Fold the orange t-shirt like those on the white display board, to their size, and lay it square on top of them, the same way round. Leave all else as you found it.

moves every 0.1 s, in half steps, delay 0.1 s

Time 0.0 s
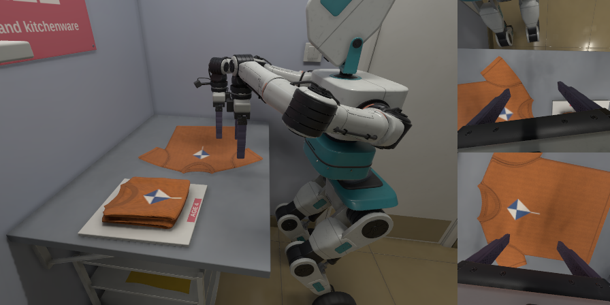C530 R490608484500600500498500600128e532551546 L509599429500600500502500400128e539542361

hold
L490496493500500503500
L474488484500500507500
L462480478500500510500
L453476473499500512500
L446474469500500514500
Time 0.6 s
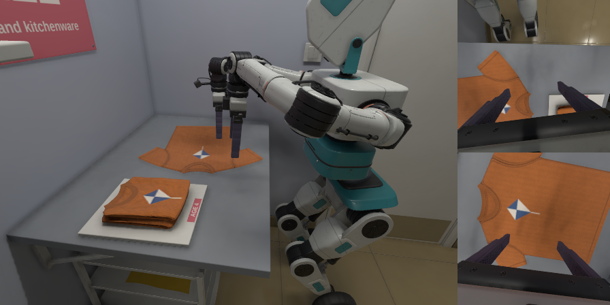C530 R490608484500600500498500600128e532551546 L503596426495600500502500400128e540541360

L440472467500500517500
L435470463499500519500
L432468461499500519500
L430466460499500519500
L430464460499500519500
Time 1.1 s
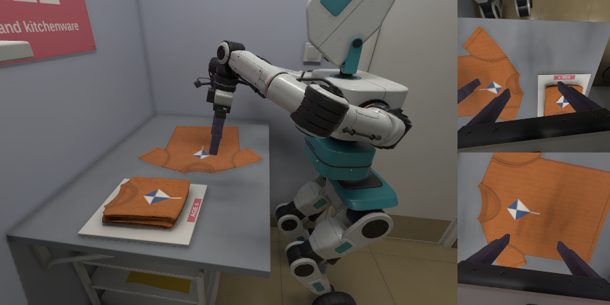C530 R490608484500600500498500600128e532551546 L486587416479598500502500400128e542540357

L430464460500500520500
L430466460500500520500
L433468459499500519500e508490496
L435468463499500519500
L440468467499498519500
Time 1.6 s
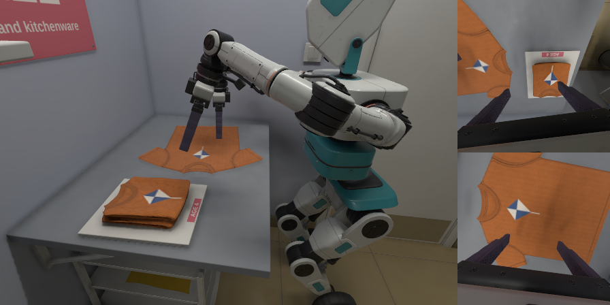C530 R490608484500600500498500600128e532551546 L467578405463593500502500400128e544538355

L444470468498498516500
L452476471500500514500
L459480478501500513500
L472486485499500509500
L487494493
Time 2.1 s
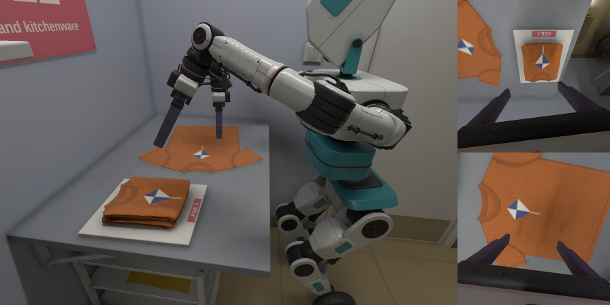C530 R490608484500600500498500600128e532551546 L454571397451587499503500400128e544538356

hold
hold
L500498500
R500492500e500492500 L500492500e501490498
R500480500e500478500 L502480501e501478498
R500466500e500466500 L502468501e501468498
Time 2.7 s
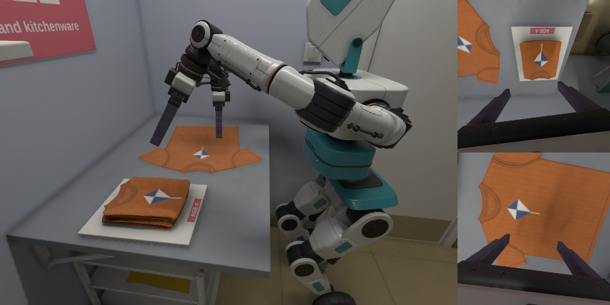C530 R490606484500600500498500600128e532551546 L453570397450587499502500400128e544537356

R500456500e500460500 L500456500e500460500
R500448500e500454500 L500448500e500454503
R500450500e501454498 L500450500e500454503
R500456500e500458500 L500456500e500458500
R500460500e500458500 L500460500e501458498
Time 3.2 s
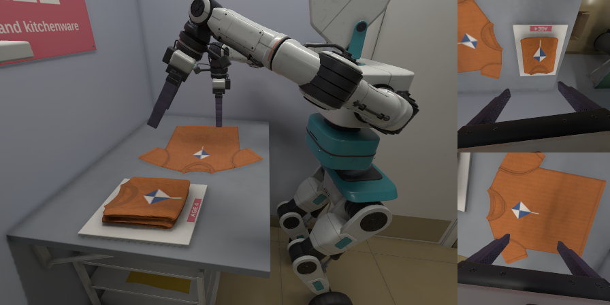C530 R490594484500600500498500600128e532540546 L453557397450587499502500400128e544526356

R500460500e500458500 L500460500e501458498
R500460500e500458500 L500460500e501460498
R500458500e500458500 L500456500e500458500
R500458500e500458500 L500458500e501458498
R500456500e500458500 L500456500e500458500
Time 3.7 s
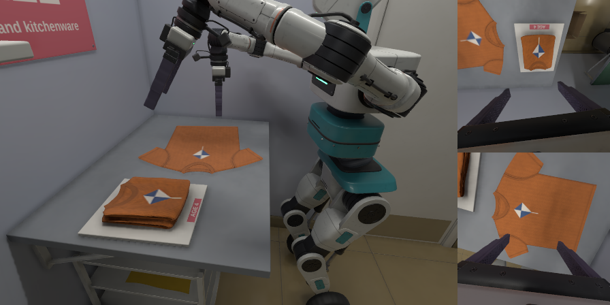C530 R490582484500600500498500600128e532528546 L453545397450587499502500400128e544514356

R500460500e500458500 L500460500e501460498
R500460500e500458500 L500460500e501460498
R500464500e500460500 L500464500e501460498
R500470500e500464503 L500470500e501464496
R500484500e500478503 L500482500e501478496
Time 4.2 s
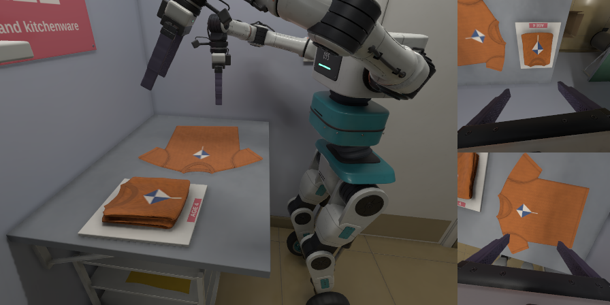C530 R490572484500600500498500600128e532517546 L453535397450587499502500400128e544503356

Le501492498
R500500500
hold
hold
hold
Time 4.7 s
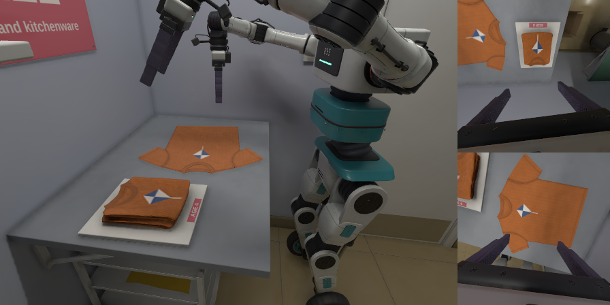C530 R490570484500600500498500600128e532514546 L453533397450587499502500400128e544500356

B500500502
B500500507
L500500500 B500500515
B500500525
L500500497 B500500534
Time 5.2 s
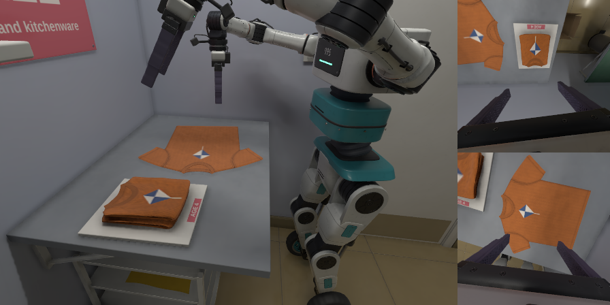C530 R489570480500600500495500600128e530514544 L455533392450587497506500400128e546500354

R500500497 L501500496 B500500541
B500500548
B500500556
L501500498 B500500562
B500500567
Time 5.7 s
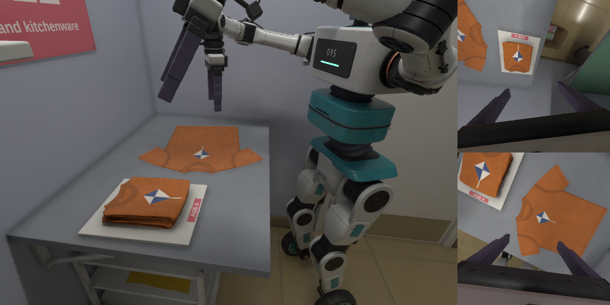C530 R487570457500600500477500597128e517514528 L470533364452587488523500403128e564500344

B500500572
R501498498 B500500576
B500500579
B500500581
R500500500 B500500582
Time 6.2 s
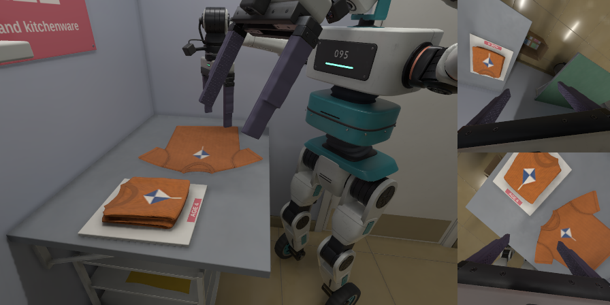C530 R492570420500600500450500587128e501514498 L502533326457587475550500413128e597500334

L503500500500498500500 B500500581
B500500580
L500498500500500500500 B500500579
B500500576
B500500572
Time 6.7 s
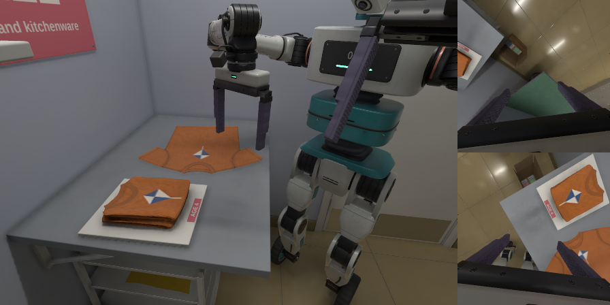C530 R509570384500600500426500568128e493514461 L547533297466587463574500433128e636500334

L499500502 B500500567
B500500562
B500500555
B500500548
R499500502 L497500500 B500500541
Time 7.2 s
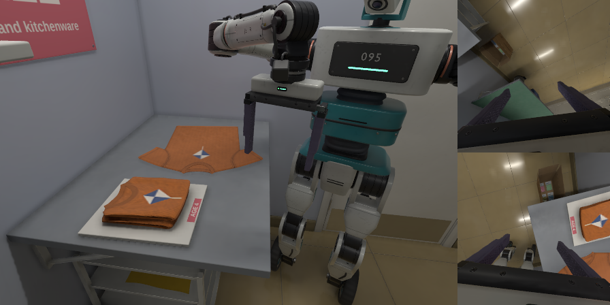C530 R529570361500600500413500548128e496514430 L586533285476587456588500452128e665500342

B500500534
B500500525
R497500500 B500500516
L497500500
B507500501
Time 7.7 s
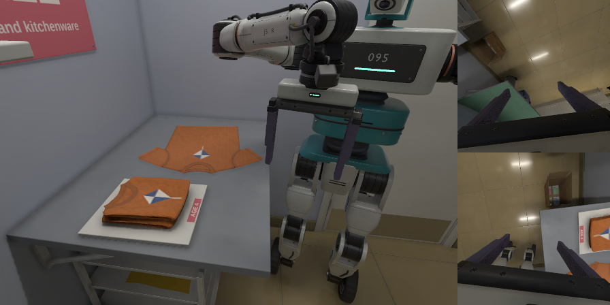C530 R538570353500600500408500539128e500514417 L603533283480587454592500461128e678500349

R499500502 L497500500 B521500500
B537500500
B546500500
B546500500
B538500500
